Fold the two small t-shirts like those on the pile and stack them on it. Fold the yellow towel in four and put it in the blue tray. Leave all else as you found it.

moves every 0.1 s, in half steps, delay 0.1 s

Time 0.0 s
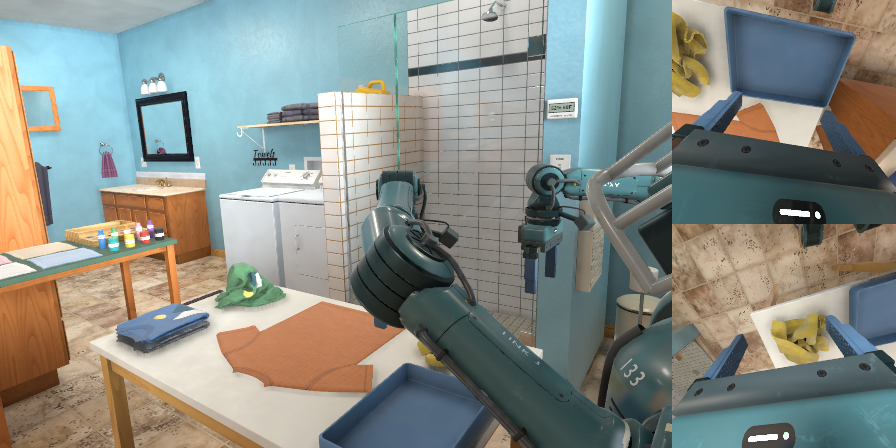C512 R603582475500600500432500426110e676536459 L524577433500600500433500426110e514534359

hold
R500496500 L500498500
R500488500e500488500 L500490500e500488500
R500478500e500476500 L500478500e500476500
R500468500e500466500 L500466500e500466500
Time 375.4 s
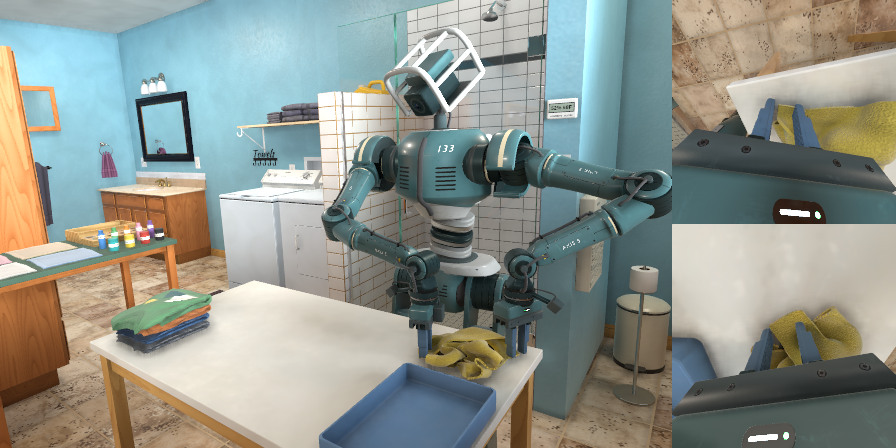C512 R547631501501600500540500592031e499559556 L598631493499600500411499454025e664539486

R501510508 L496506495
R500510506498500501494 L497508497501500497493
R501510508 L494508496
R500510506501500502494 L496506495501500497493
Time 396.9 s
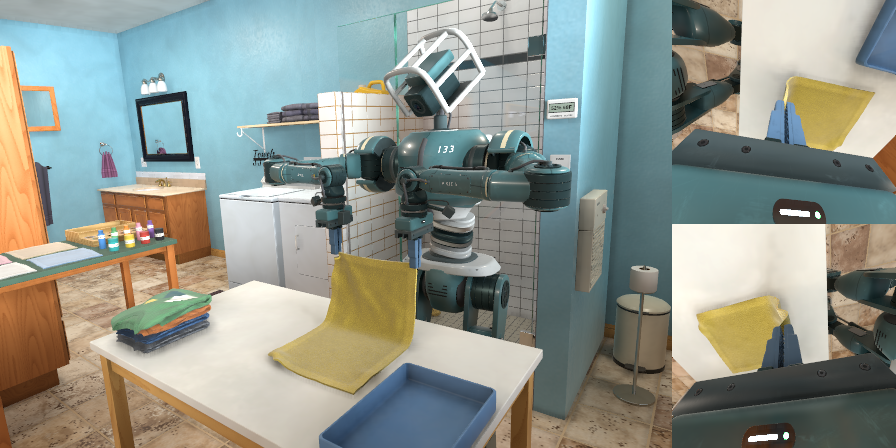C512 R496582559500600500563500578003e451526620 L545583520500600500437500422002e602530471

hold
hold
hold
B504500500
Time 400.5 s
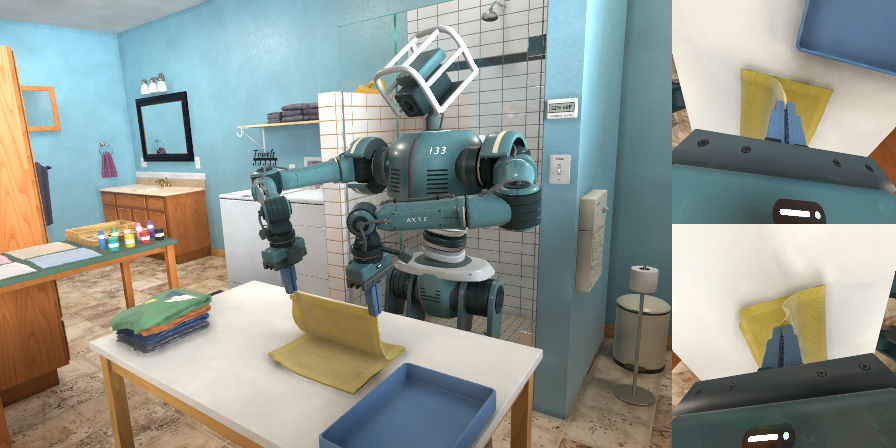C512 R466597522509599511562486577003e446533589 L516598483509599511438514423002e585537465

R473540470 L474538467e475514512
R475542471 L477542468
R478542472 L479542470
R479544474 L481542473
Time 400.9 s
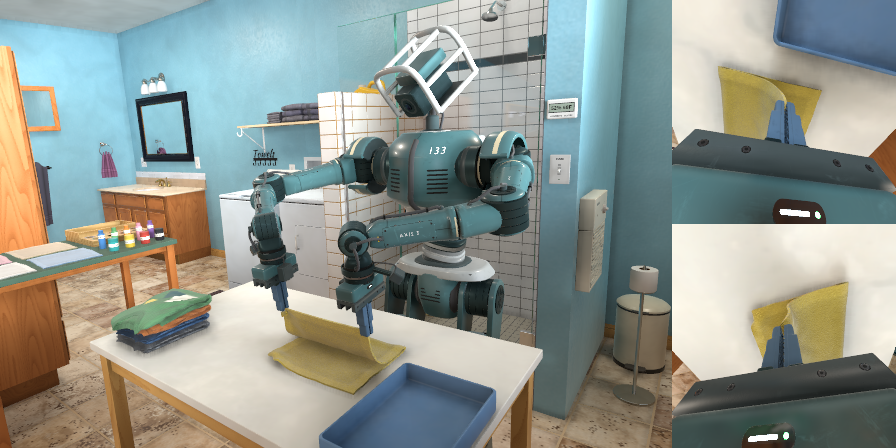C512 R460606516509599511562486577003e449537583 L510606476509599512438515423002e580540467

R480544476 L482544477
R481542480498500501500 L483544479496500501500
R484544483496500501500 L485544480
R487540484495502504500 L489540483494500502500
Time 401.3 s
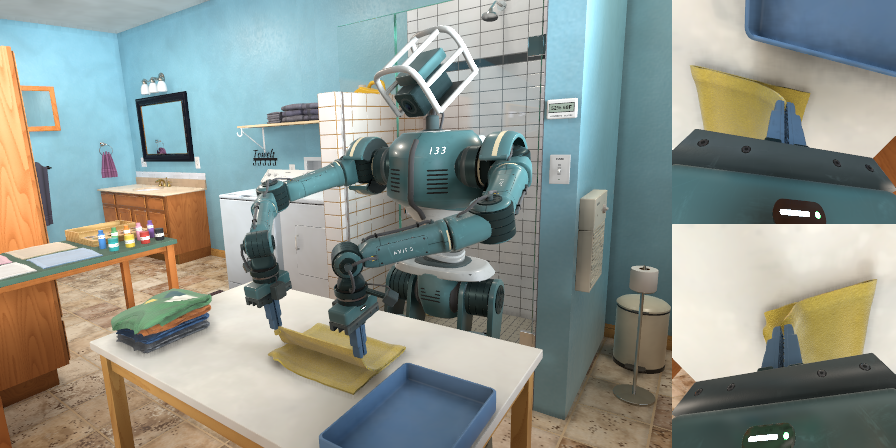C512 R456615511509599511562486578003e452542578 L506615471509599511438514423002e575545471

R490534487 L490534487
R493520494499500503500 L494520491497500503500
hold
L502500499500500500500
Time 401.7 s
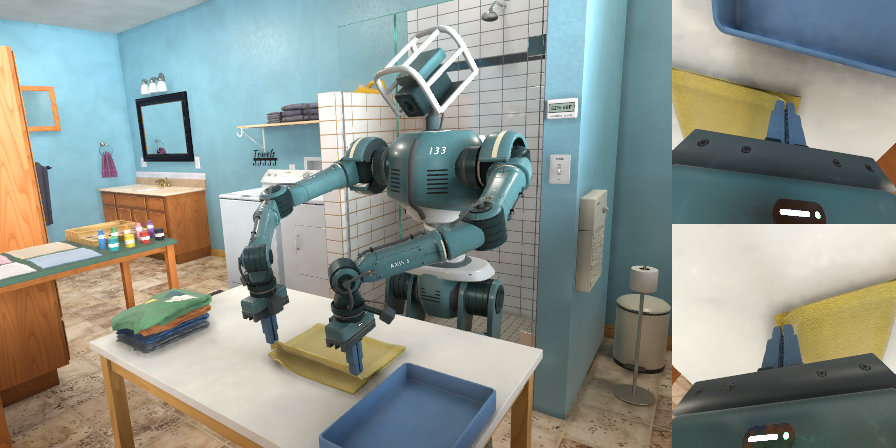C512 R454623508507599509562489577003e454546575 L504623468507599508438511423002e572548473

hold
hold
R497506497 L499508496
R494514496 L498516494
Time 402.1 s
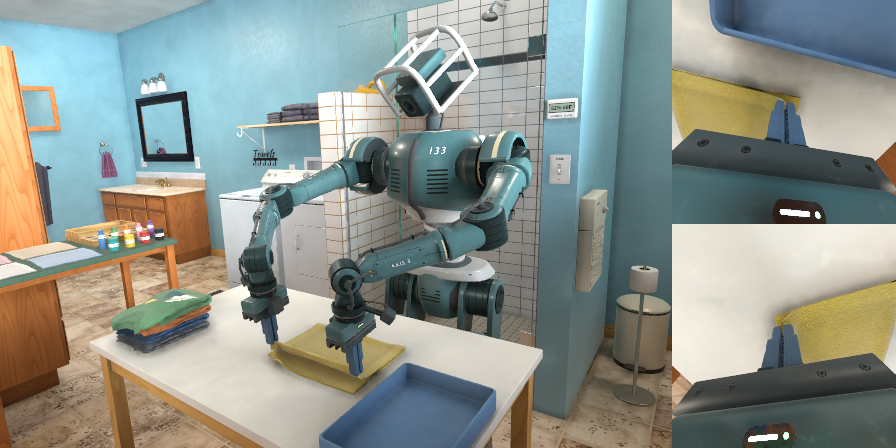C512 R454623508507599509562489578003e454546575 L504623468507599508438510423002e572548473

R493518494 L495522493
R493520494 L494524491
R494518496 L496522491
R494516496500500500505 L497518493500500500510
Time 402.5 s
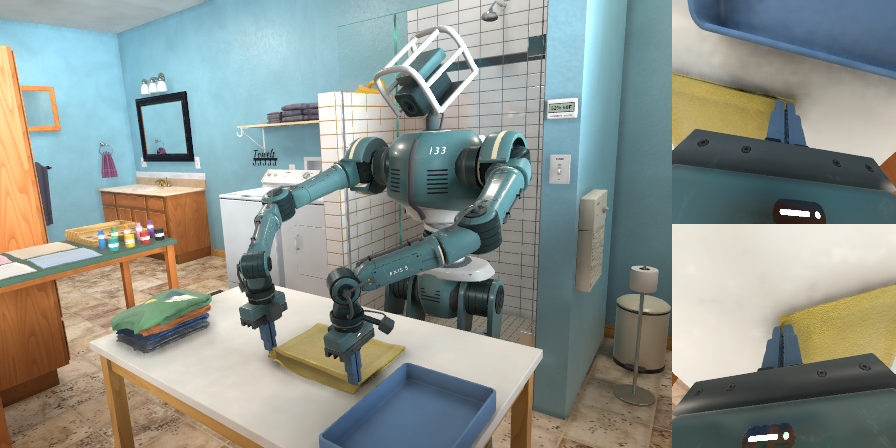C512 R453626507507599509562489578003e456548573 L503627466507599508438511423002e570550475

R494508496 L497510493500500500506
R496502495500500500509 L495502493500500500510
R497498493 L494498496
R495496493498500501507 L494498496498500501511
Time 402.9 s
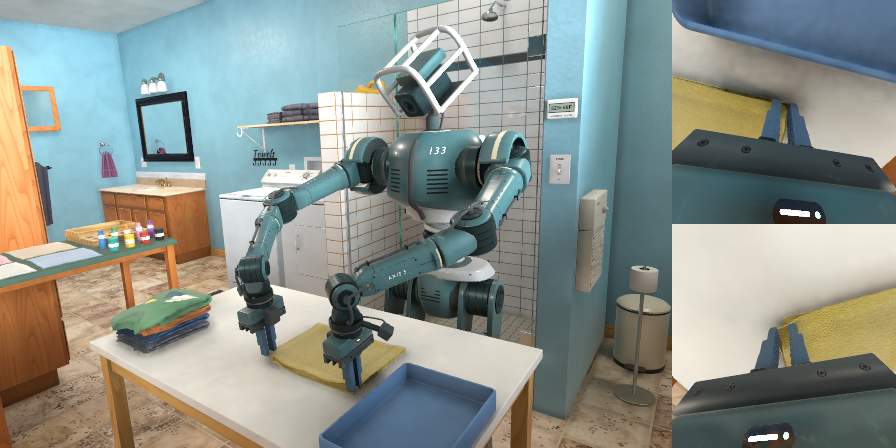C512 R452628506507599509562489578015e457549572 L502629465507599509438511423015e568551477

R497498493 L494498496
R499498496 L497498497
R499500498
R497498499 L499500498
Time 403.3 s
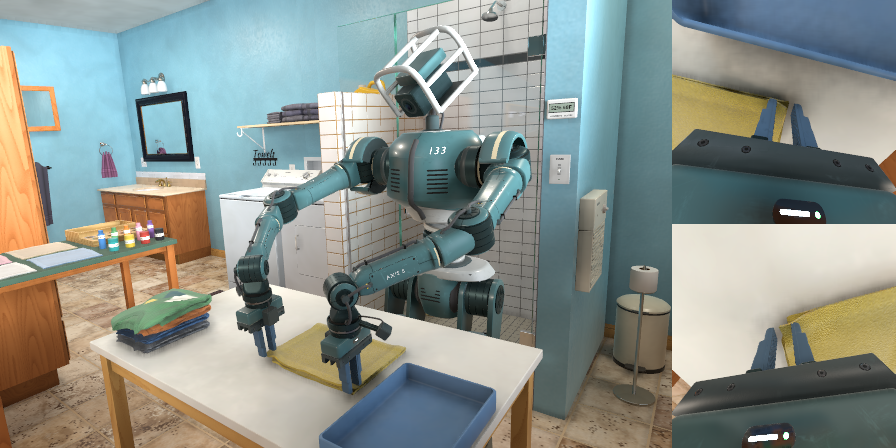C512 R451628505506599508562490578022e458549571 L501629464506599508438510423022e567551478

R496496495 L496496495
R495492493500500500503e502490488 L493492492500500500503
R494488491 L492486490
R494484491500502500503 L493484494500498500500
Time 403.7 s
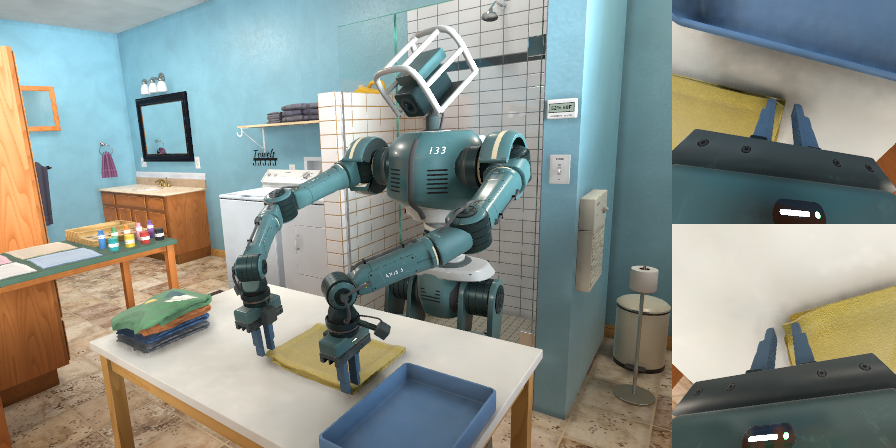C512 R450626504506599508562490578025e458548570 L500628463506599508438510423025e566551478

R500480494501516502500 L496478501498488501500
R506478498499530503500 L498474512496478501500
R515478500497536503500 L499470524494472502500e521480477
R522476500496538506504 L498468533494472502503
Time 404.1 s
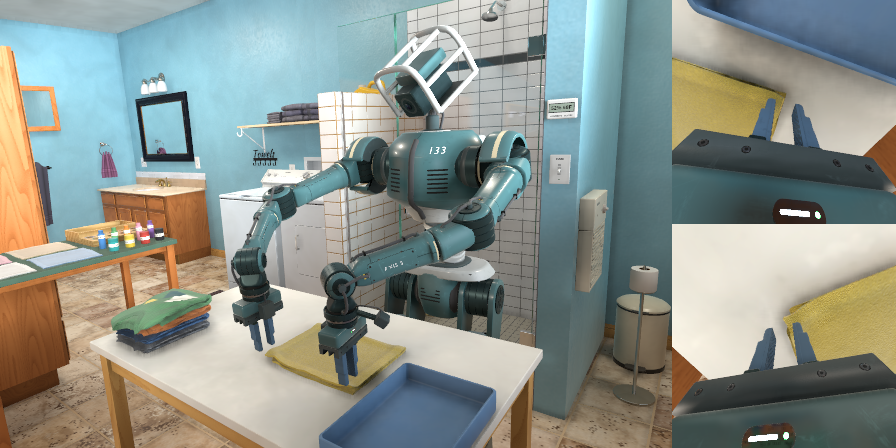C512 R451622503506600506573491568025e457546570 L499623464505600507447508416025e567549477

R527474498496538506500 L499464539496472501500
R529472497498538505500 L498462544496472501500
R530474499497536503500 L499464546496472501500
R528478500497536503503e492484507 L496466545495472504500
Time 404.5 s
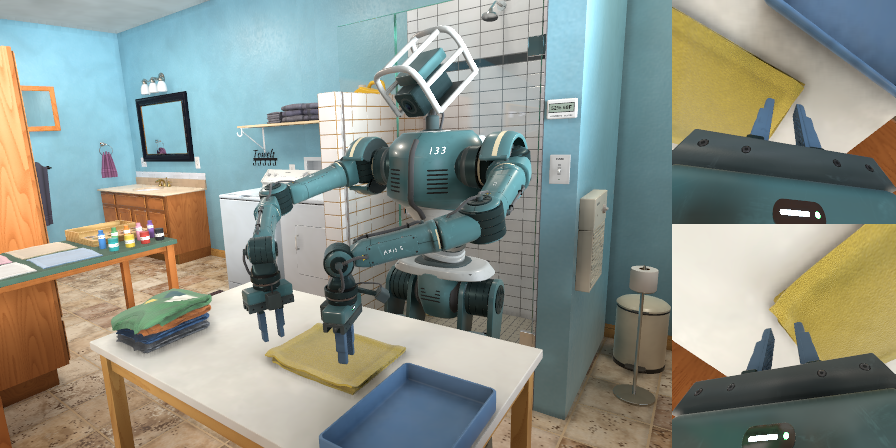C512 R457616502503600503589496545029e455543573 L499615473502600503465504406028e571545473

R523480499497538503500 L498470538495472504500
R521484498497536503500 L499476529496474501503
R511492500499522503500 L498488516498484501500
L499496507500494500500
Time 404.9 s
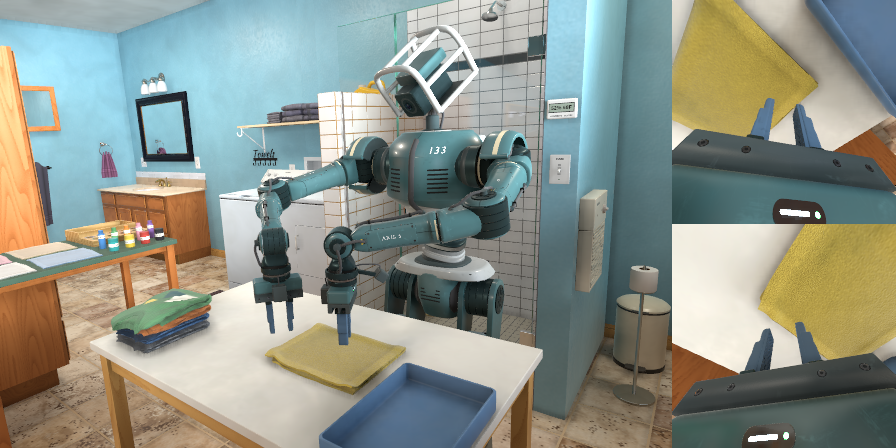C512 R461613502500600500598500521032e453541575 L499609480500600500484500401031e573542471

R500500500
L500500500
hold
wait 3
B500495500
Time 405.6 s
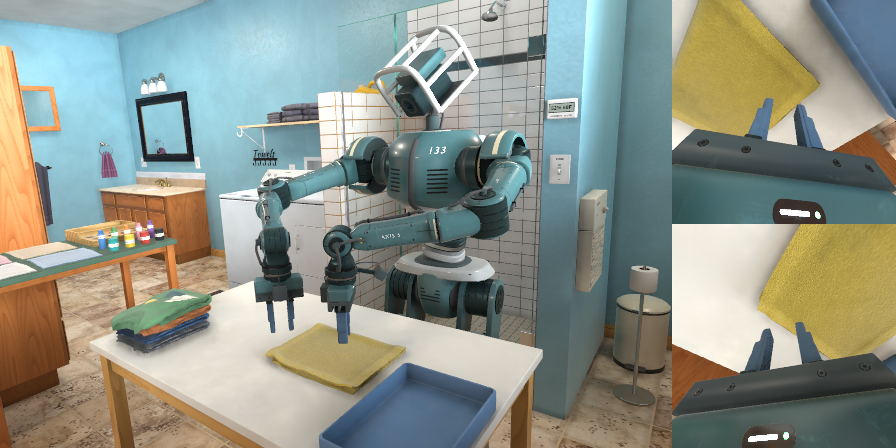C512 R461612502500600500598500520032e453541575 L498609480500600500485500401031e572542471

B500487500
B500479500
B500473500
B500471500
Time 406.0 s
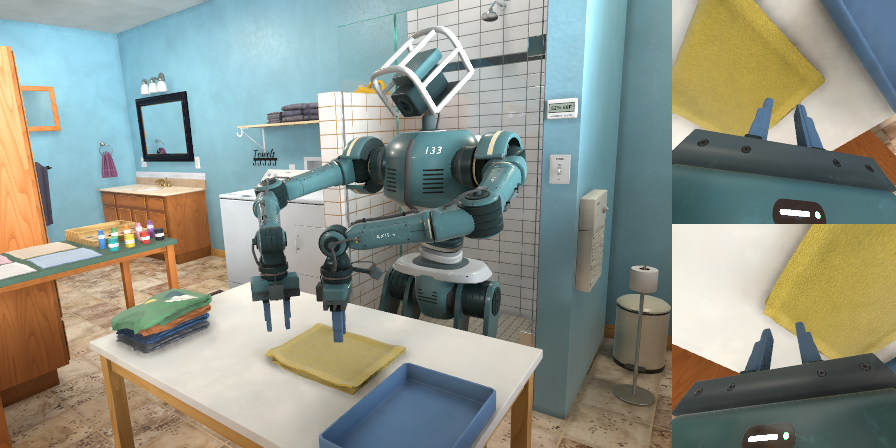C512 R458612505500600500598500520032e449541578 L495609483500600500485500401031e569542474

B500472500
B500477500
B500485500
hold
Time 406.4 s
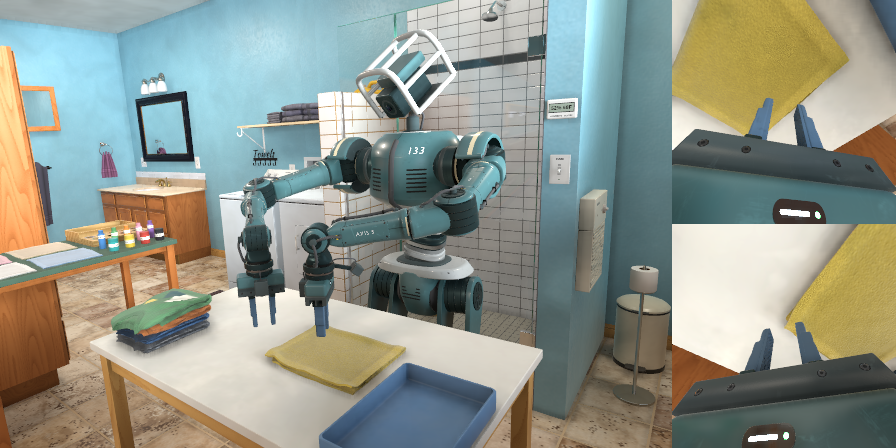C512 R448613513500600500598500520032e440541585 L485609491500600500485500401031e560542482

hold
hold
hold
hold
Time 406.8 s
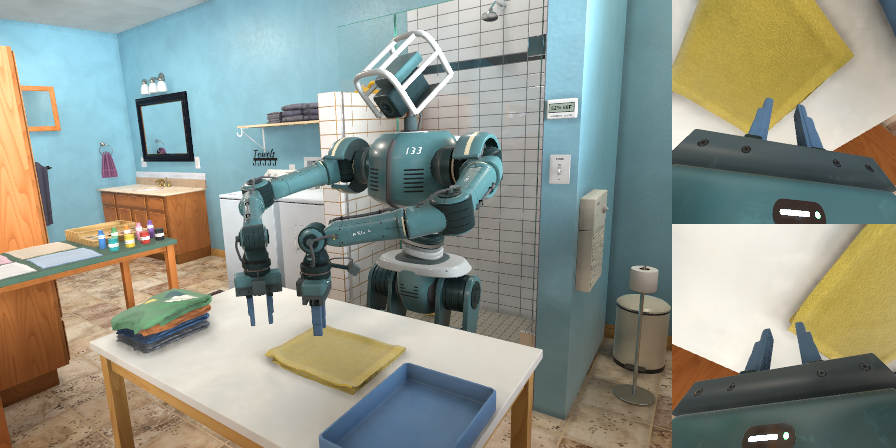C512 R448612513500600500598500520032e439541586 L485609491500600500485500401031e559542483

hold
hold
R502502499499512498500 L506502521498486501500
R504504499500524496500 L512502545497472499500
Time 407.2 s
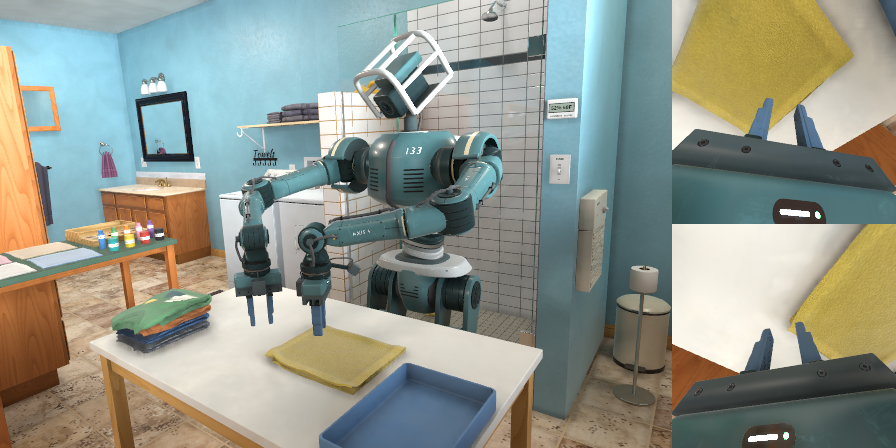C512 R448613513500600500598500520032e439541586 L485609492500600500485500401031e559542483

R506506500500528496500 L518504560497468499500
R506504500500528496500 L518504566496468500500
R508506499500528496500 L521504574496466500500
R506508498500528494500 L520504576497466499500
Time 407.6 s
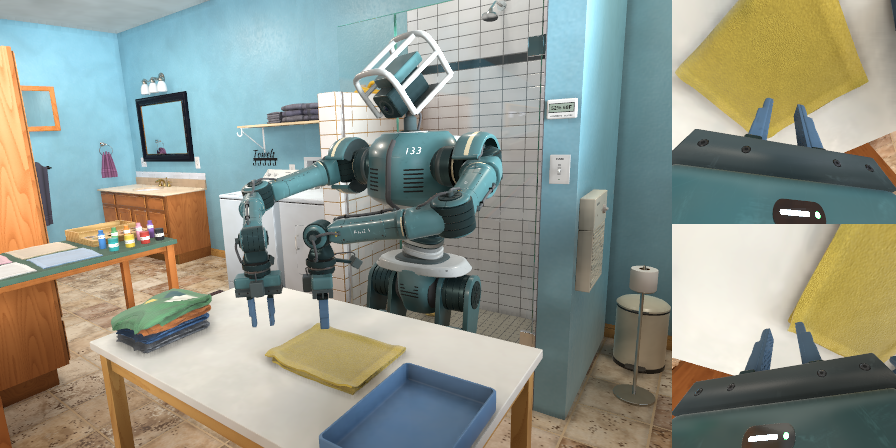C512 R449614513503600500600497501032e440542586 L488609503501600497507497400031e559544483

R507508497500528494500 L516506573497468499500e482510514
R508508499500528496500 L513506570497468499500e480508515
R508508499499528496500 L508506562496466500500
R508508499499526496500 L502506553496468500500
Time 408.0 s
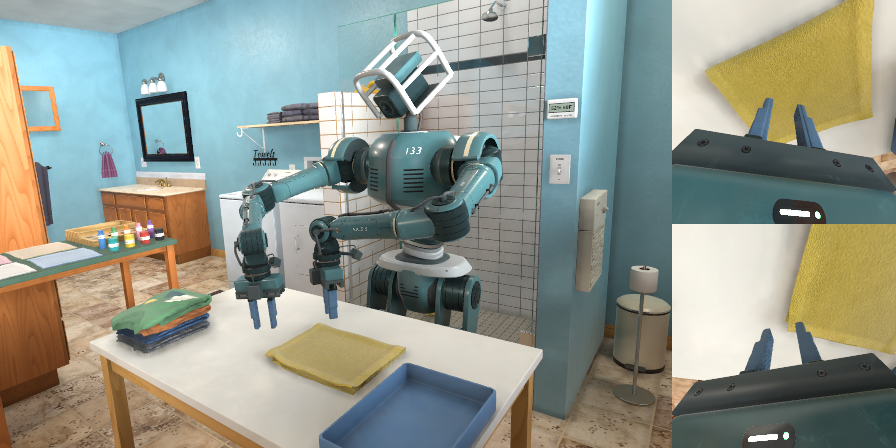C512 R450615513507600499598493480032e440544586 L491610519502600495530495405031e556546485

R508508499499524496500 L494510550497472499500
R508512499499520496500 L487514542497474497500
R506514500499518496500 L481520540497476497500
R506514500499518496500e500502504 L480524541497476497500
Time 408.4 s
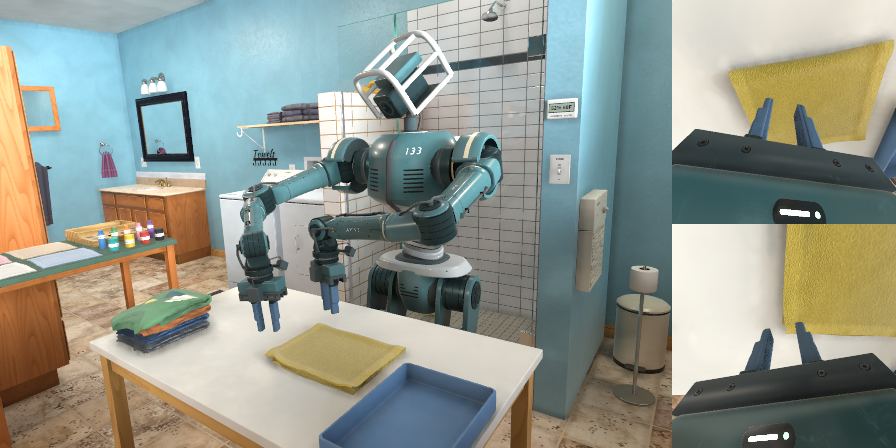C512 R452617512509600496592490463032e440546588 L490612529504600493550492414031e550549491

R508514499499520496500 L479526539497478497500
R507514497499520496500 L476528538497478497500
R508516499499518496500 L477528535497476497500
R508514499499518496500 L478524532497476499500
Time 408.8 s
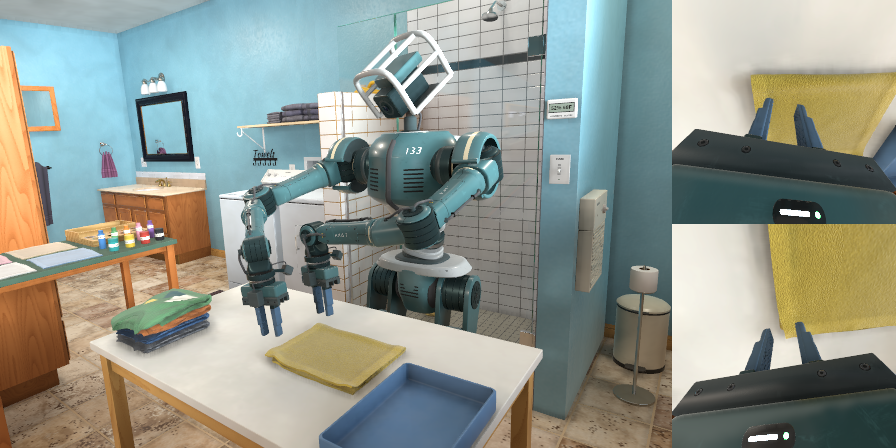C512 R454620512511599494586488450032e440547588 L486618538508599491564488424031e542553500

R506512500499518496500 L481522527497478499500
R504508499497516497500 L486518523497480497500
R502506499497510499500 L493510514497486499500
hold
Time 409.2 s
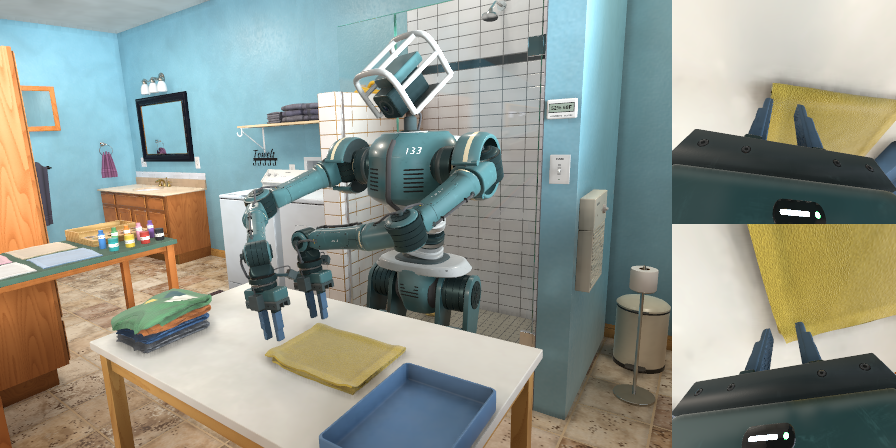C512 R455623512512599491578485440032e440549589 L482623544512599491576485436031e537556508

R502500499
hold
hold
R501506502 L498506501
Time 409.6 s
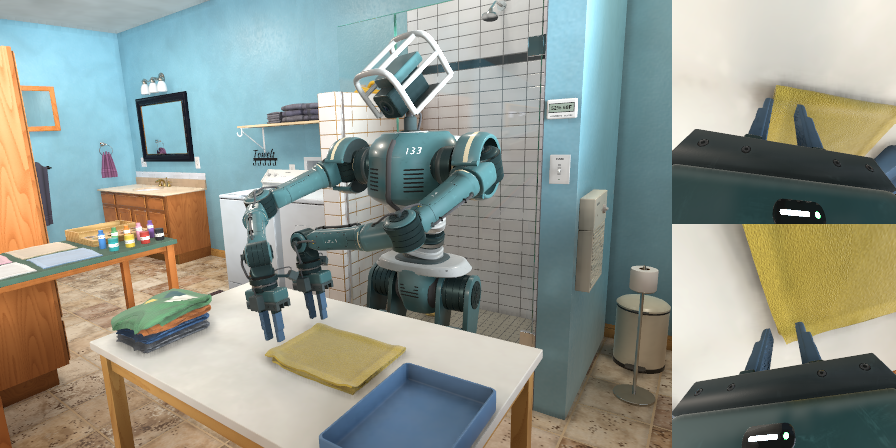C512 R455623512512599490577484438032e440549590 L482623545512599490577485438031e537557509

R503514503 L498514501
R503520503 L499518503
R503522503 L499520503
R504524505 L499520503
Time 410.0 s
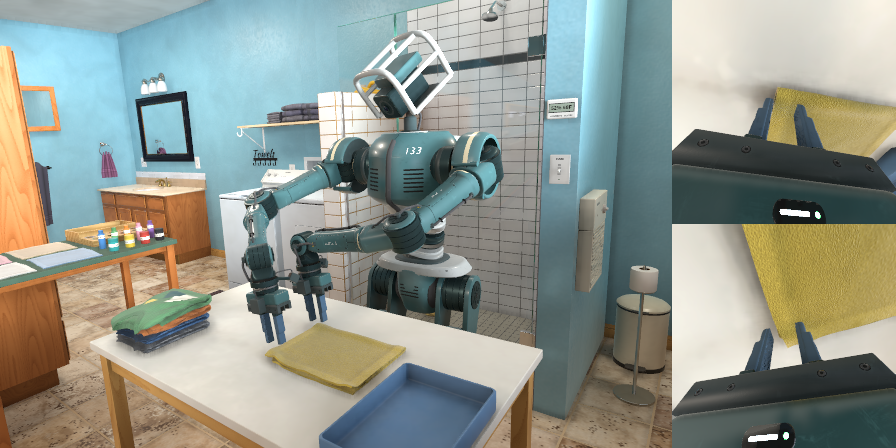C512 R456626512512599490577484439032e441551590 L481626545512599491577485438031e537558510

R502524506 L499522503
R501520504 L499518503e496500506
R501516504 L499514503
hold
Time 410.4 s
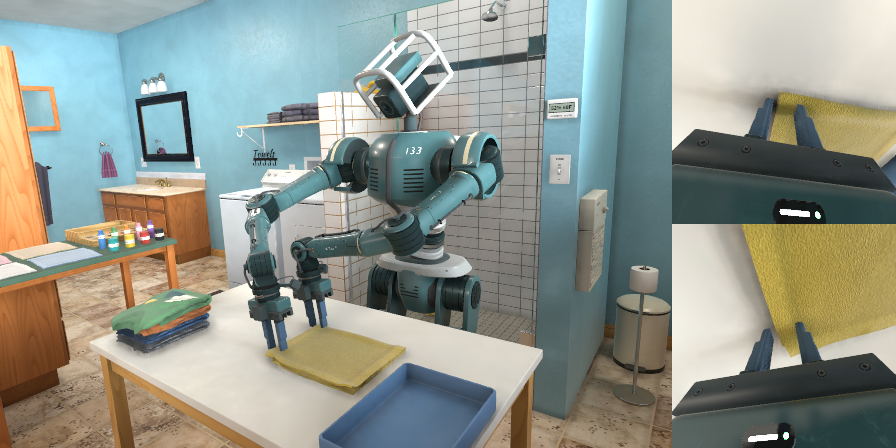C512 R456630513512599490577485439032e442553590 L481630546512599490577485438031e537559512

L500504500
R500500500
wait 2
R502502499 L502500499
R503502497500500500495 L504500499500500500497
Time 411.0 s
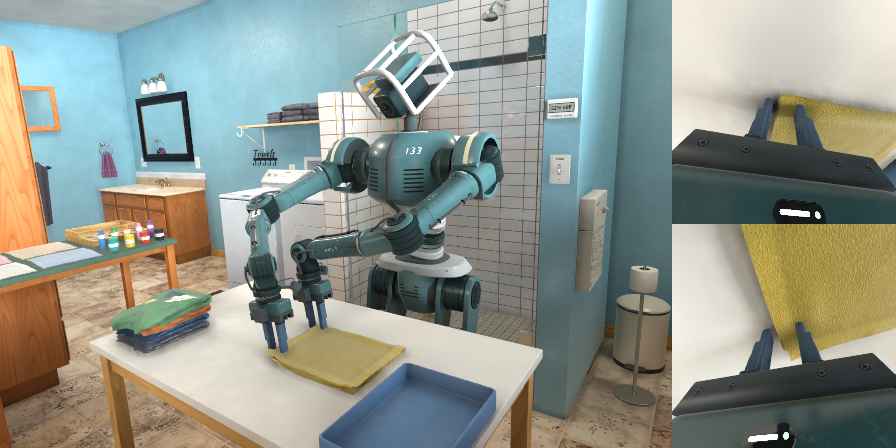C512 R457631513512599490577484439032e442553590 L481631546512599490577485438031e537559512

R505500496 L505500496
R505500496500500500495 L505502496500500500493
L503502497
R503502497500500500496 L503502497500500500495
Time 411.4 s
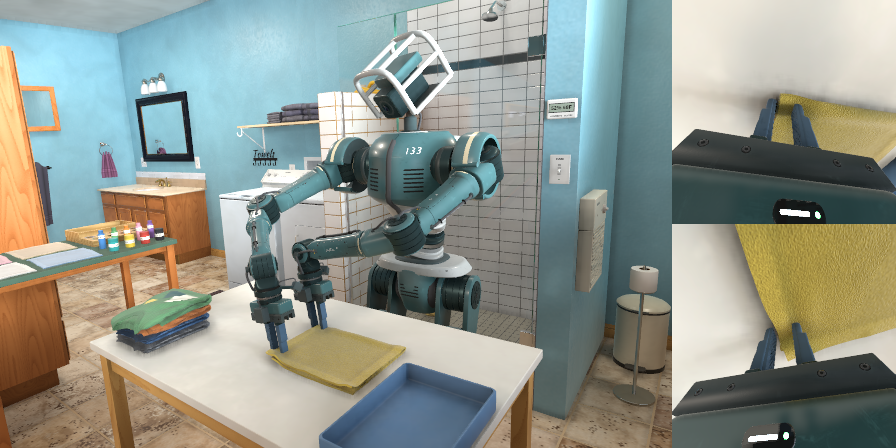C512 R457631513512599490577484439023e442554589 L482631545512599490577485438023e537559511

R505502496 L505500496
R505502496502500499495 L505500496500500500495
R505500496 L505502496
R507500495 L505502496
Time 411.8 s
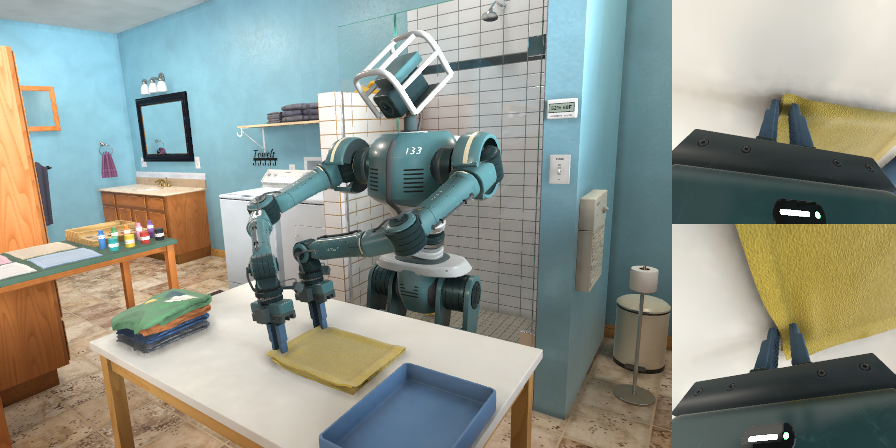C512 R458631512512599491577485438016e443554588 L483631545512599490577485438015e538559510

L505502496
hold
hold
R500502500500500500492 L500502500500500500493
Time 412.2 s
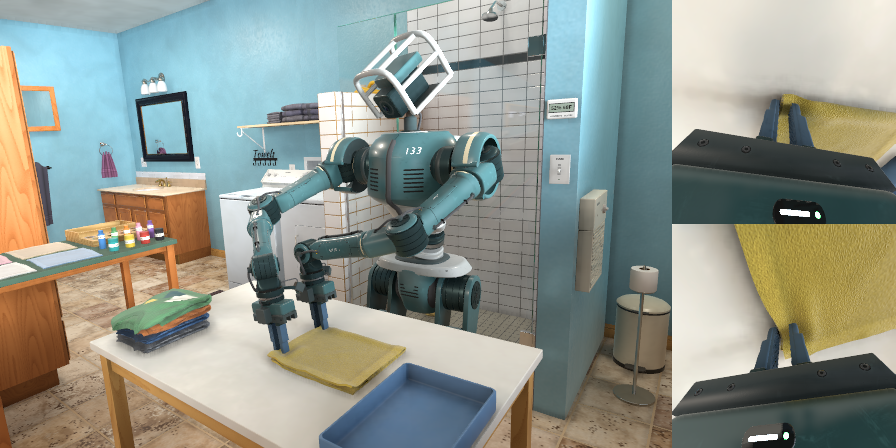C512 R459631512512599491577485438015e443554588 L483631544512599490577485438015e538559509

R500502500500500500492 L500502500500500500493
R500502500500500500493 L500502500500500500494
R500504500500500500495 L502504499502500499495
hold
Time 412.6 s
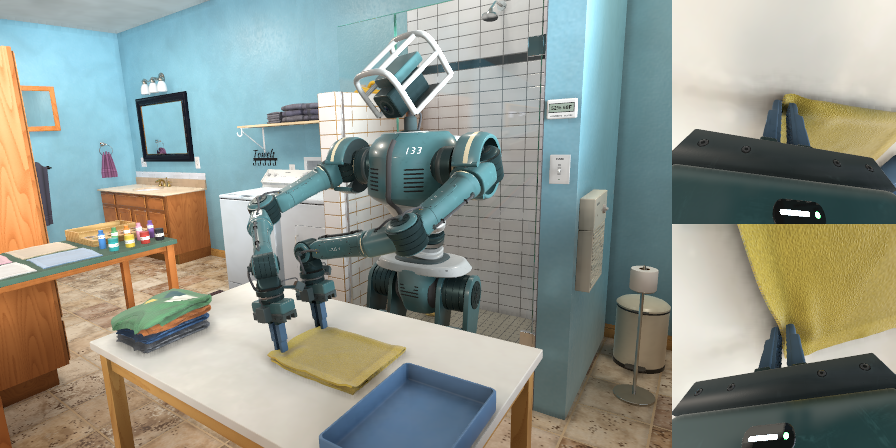C512 R459631512512599490577484438007e443554588 L483630544512599490577485438008e538559509

L500508500
L500510500499500498500
hold
hold
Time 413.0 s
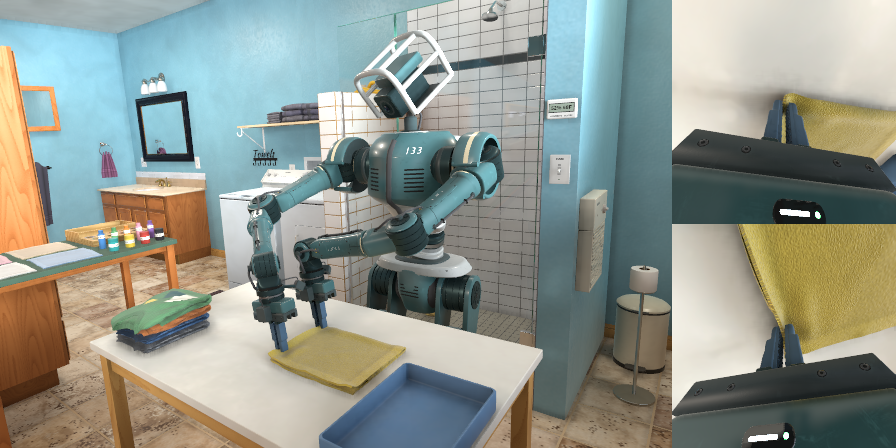C512 R459630511512599490577484439005e443554588 L483630544512599490577484438007e538559509

R499502503 L502500499
R499494503 L502492499
R498486501 L501488497
R500480500 L501482497
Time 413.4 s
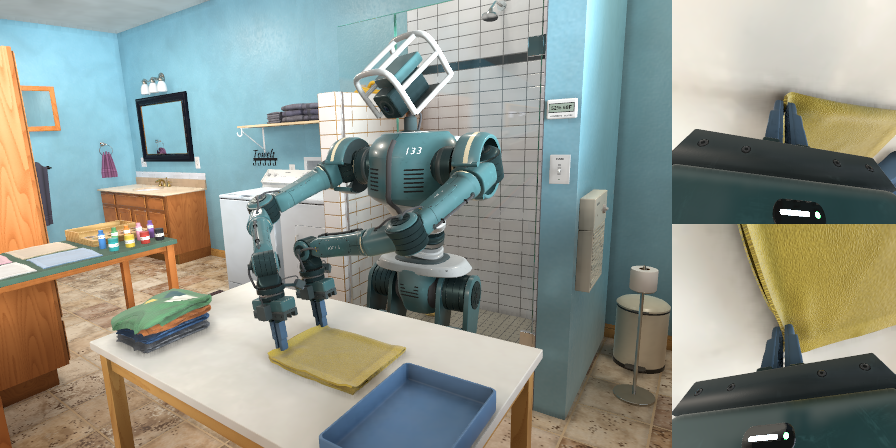C512 R459629511512599490577484439004e442553588 L484628544513599490577484438005e538559509

R501474497e494482500 L502476499
R503472497e494482500 L502474499500500500490
R503476497e496486500 L502478499
R502484499 L502484499
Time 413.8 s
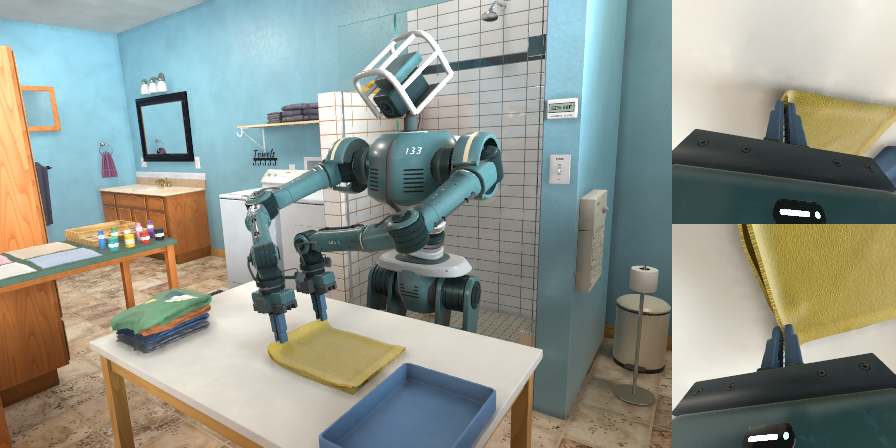C512 R460624511512599491577485438004e441550588 L484623543512599490577484438004e539557507

R502490499
L502496499
hold
hold
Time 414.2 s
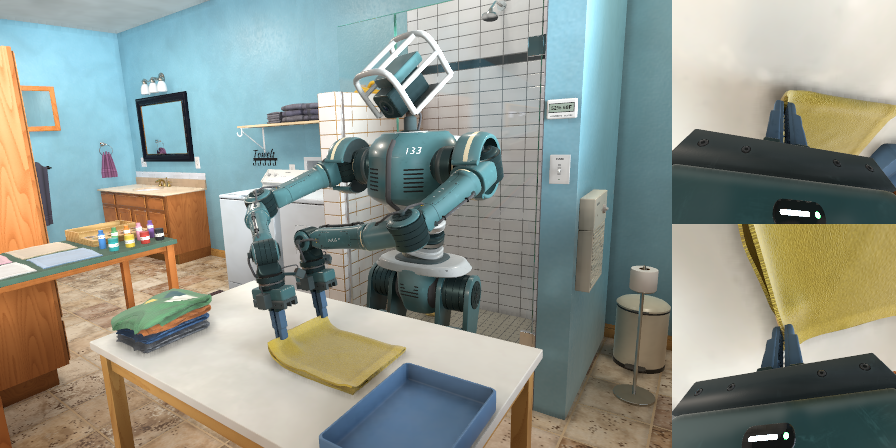C512 R460622511512599491577485438004e441549588 L484622543512599490577484438004e539556506

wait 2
R505488496499500503500 L505488496501500502500
R510474492500500504500 L510476492503500503500
R514464488500500504500 L513466488503500503500
R516460487500500504500 L516462487503500503500
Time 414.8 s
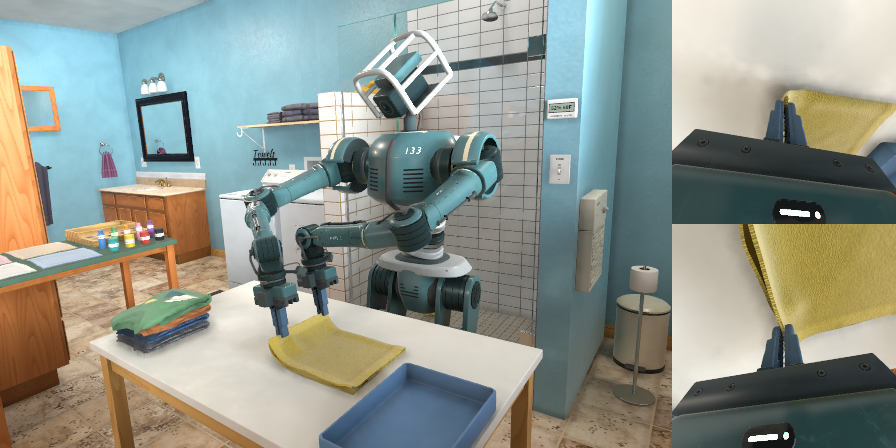C512 R461619510510599490577486438004e441548587 L485619542511599491577486438004e540555504

R516462487500500506500 L518462486503500503500
R518466486502500506500 L520466485503500503500
R525470481502502506500 L523472482504500505500
R528474478501502508500 L528474478505500507500
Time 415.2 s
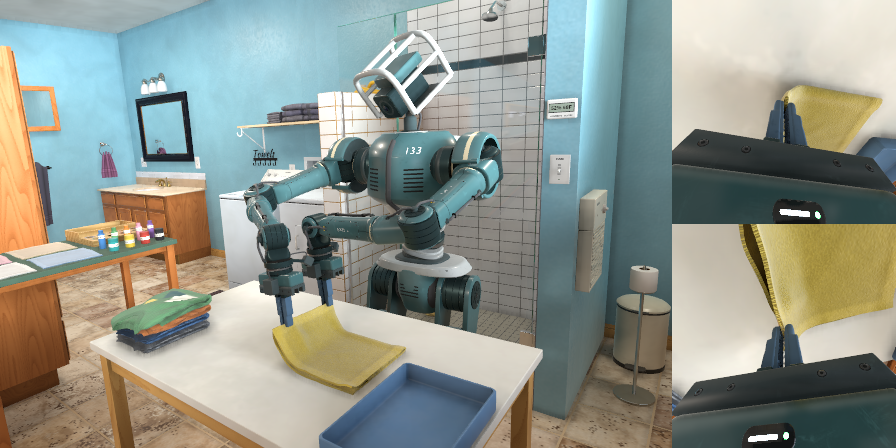C512 R464611507506599491578489438004e442544584 L489611539508599494577489438004e545552497

R531478475502500510500 L533476474505500507500e542490459
R533480474502500510500 L533478474507500506500e545490461
R531484475502500510500 L531482475507500506500e544492465
R526486479502500510500 L526488479507500506500e540494471
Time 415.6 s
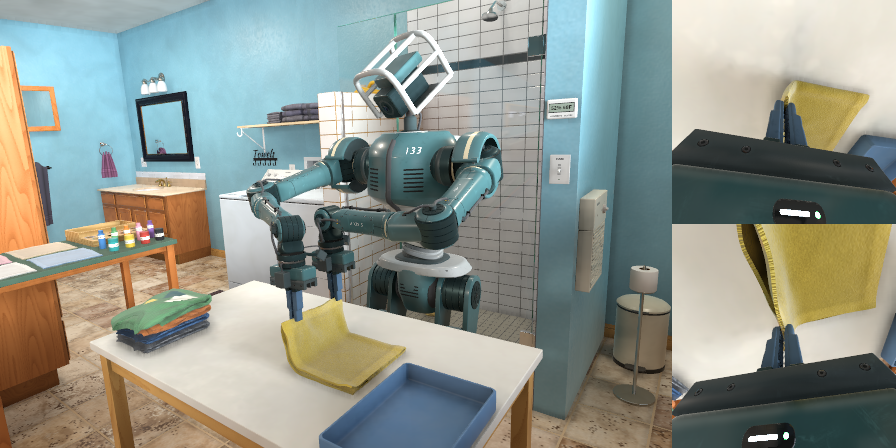C512 R471606502500600492578495438004e445542576 L495606534503600497578496437004e553550489

R515492490 L514492488
R505498496501500502500
R500500500
L500502500
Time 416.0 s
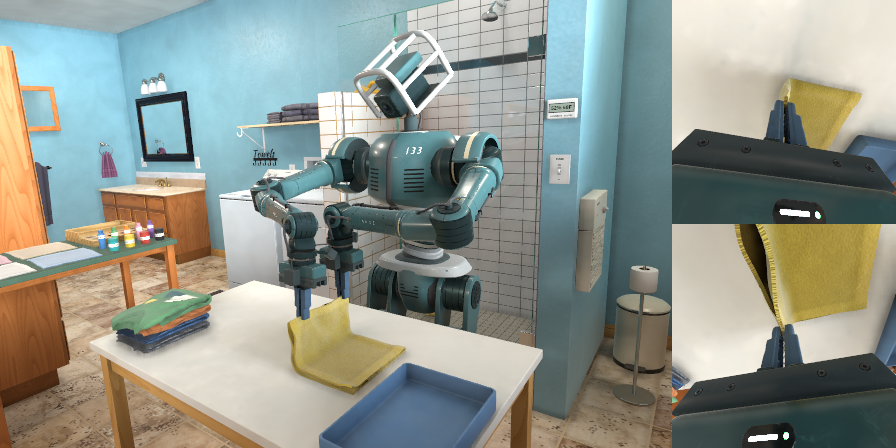C512 R474604499495600493578500438004e449540572 L499604531500600500578500437004e559550485

hold
L500500500501500502500
hold
hold
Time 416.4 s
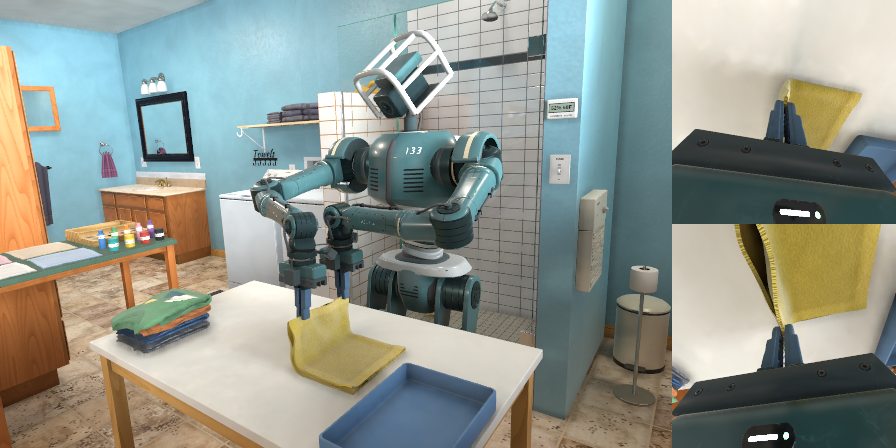C512 R475604499495600493578500438004e449540572 L499604531500600500578500437004e559550485

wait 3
B500503500
B500510500
L502500499 B500518500
R501500497501500502500 B500525500
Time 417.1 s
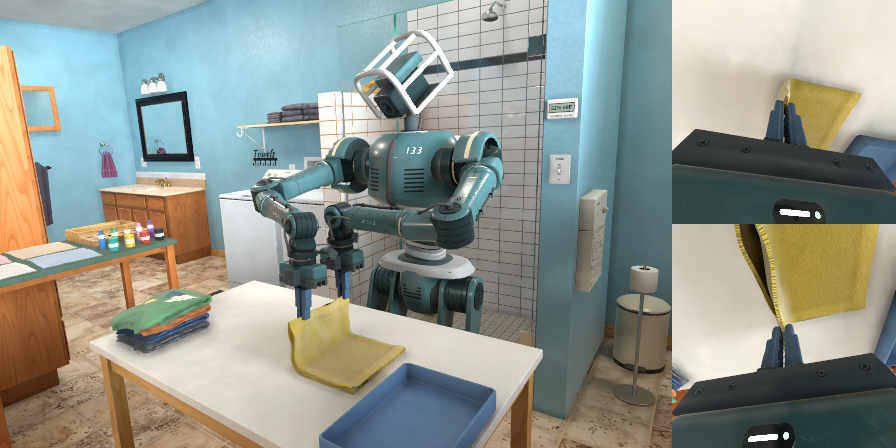C512 R475604498495600493578499438004e450540571 L500604530500600500578500437004e560550484

R502500499 B500529500
B500531500
B500530500
B500526500
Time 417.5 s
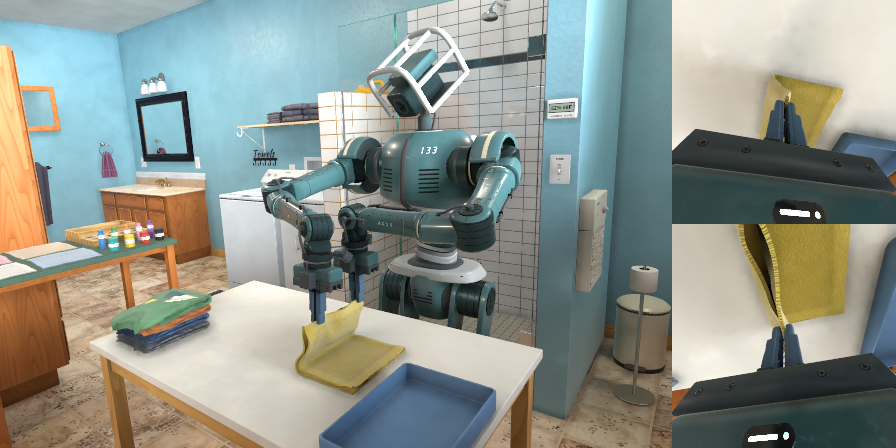C512 R485605491495600493578500438004e459540563 L509604523500600500578500437004e569550477

B500520500
B500512500
hold
hold
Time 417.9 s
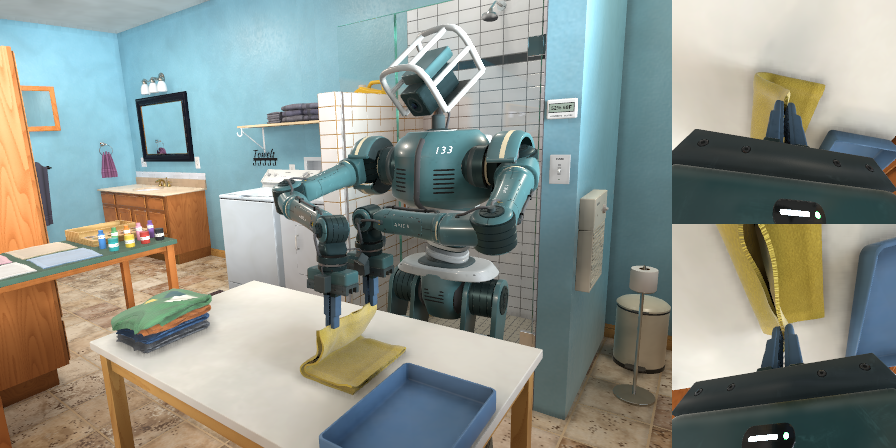C512 R492604485494600493578500438004e466540558 L517604517500600500578500437004e576550471

B500500500
hold
hold
R507508495502500506500 L507508495505500507500
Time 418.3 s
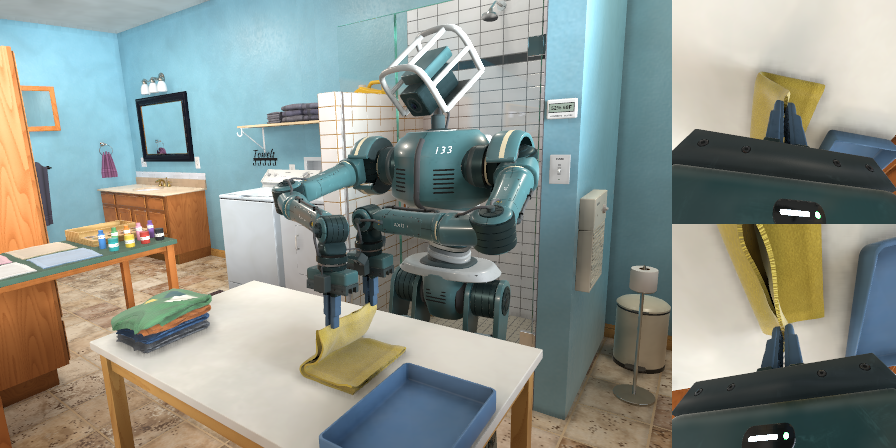C512 R492604485495600493578500438004e466540558 L517604517500600500578500437004e576550471

R513516490502502510500 L513516490509500512500
R521524483503502514500 L522524485512500514500
R523526482503502514500 L525528481512500514500
R521528483502502514500 L523528482512500514500
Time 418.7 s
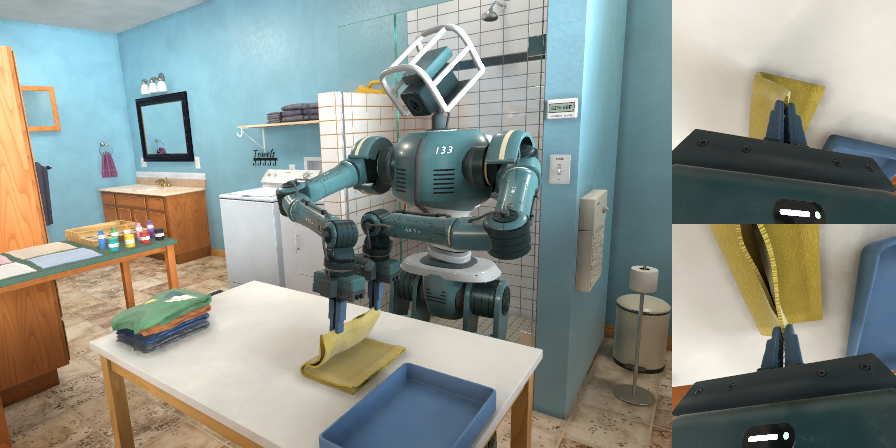C512 R495608483488599495578506437004e470541553 L519607515493600506578509438004e584552468

R519530484502502514500 L521528483510500515500
R521532483503502512500 L522530485510500513500
R520530485502502510500 L520532485509500512500
R516532487502502510500 L517532484508500510500
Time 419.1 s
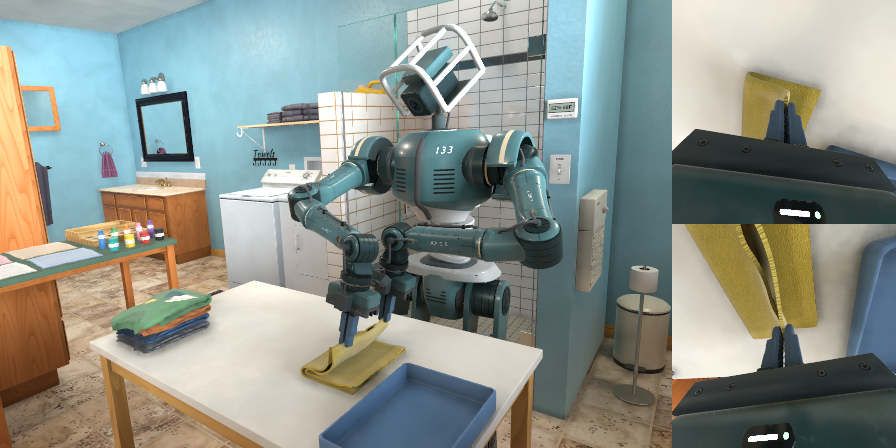C512 R499614479479598497576514436004e478544547 L524614511483598513576522439003e598556465

R514534488502500510500 L517532484508500510500
R515532490500500511500 L516530487508500510500
R513528490500500511500 L513524488508500510500
R509518494499498509500 L506512493507500506500
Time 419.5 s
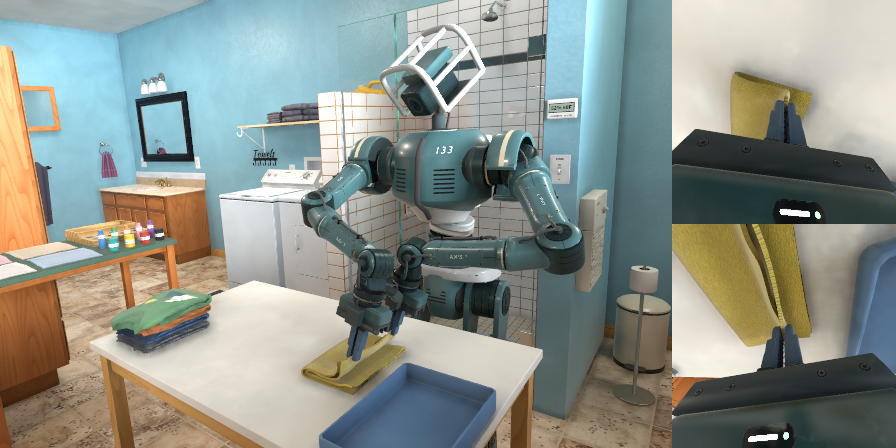C512 R503620476472596500573521435004e487547542 L528621508476595519574531440003e608560465

hold
hold
R500504500499498498500 L499498496491500506500
R502506499500498496500 L502500495484500513500
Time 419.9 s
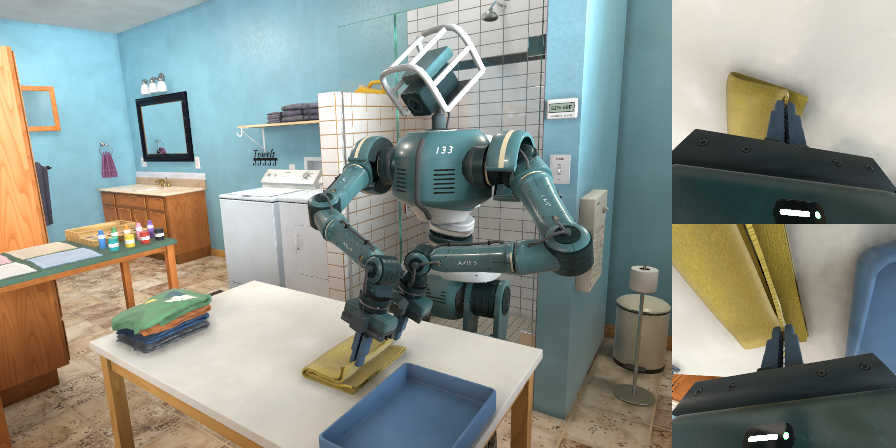C512 R504622476469595501572524435004e490548541 L529623508473594521573534441003e612560465

R501506497502498495500 L504502499479500517500
R505506496506498493500 L506506500479500517500
R507508495 L506508498486500512500
R509510494501500497500 L507508495494500507500
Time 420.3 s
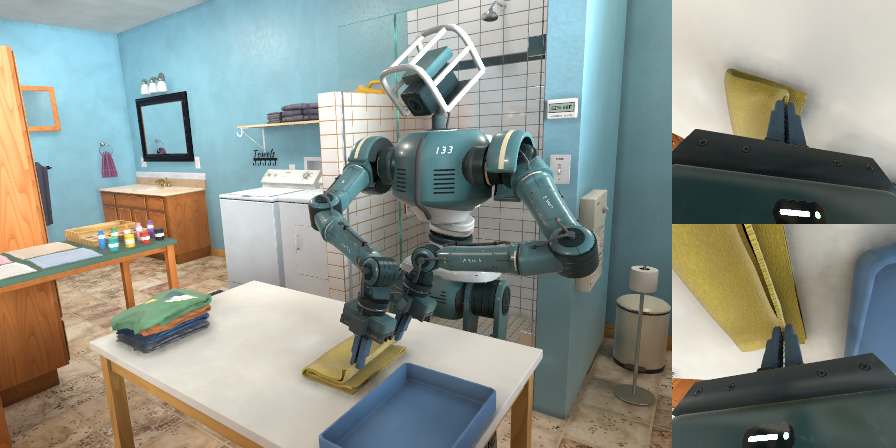C512 R504623475473596503574522436004e491549540 L530623507463593508570533436003e615562466

R509512494501500497500 L508512493497500503500e513498499
R510514494501500497500 L510514494497502503500e513496499
R510514494 L510514492495502504500
R509514494499500498500 L509512494
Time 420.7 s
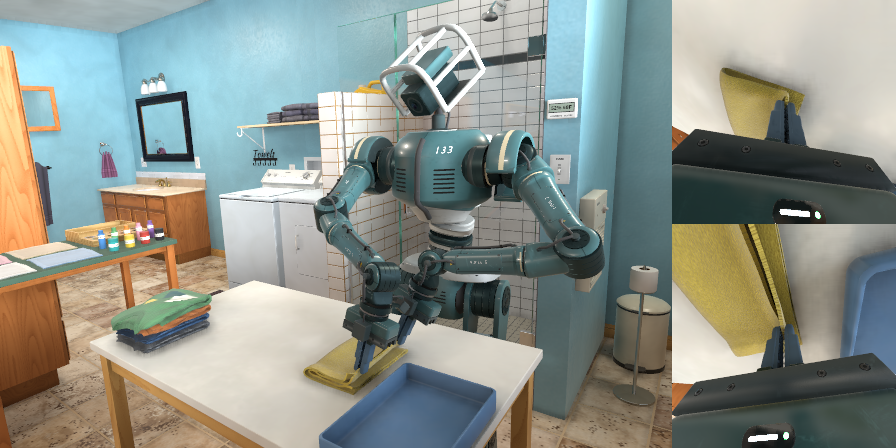C512 R506626474475597504574522437004e495550539 L531626506459591504568533435003e618562466

L506508498498500501500
R501504497499500498500 L504504499
hold
hold
